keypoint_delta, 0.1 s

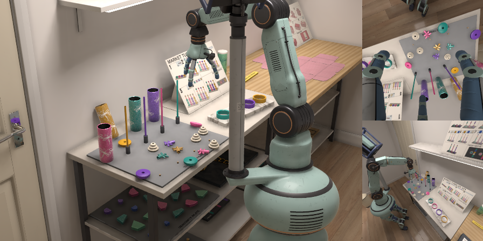R 66 724 1889, 0 100 0, -99 0 -12, 142, tips 0 -82 147, 71 41 147, -71 41 147. Base. Camera 1057, 0 44 90, 100 0 0

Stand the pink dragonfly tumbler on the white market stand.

R500500501 B506495527
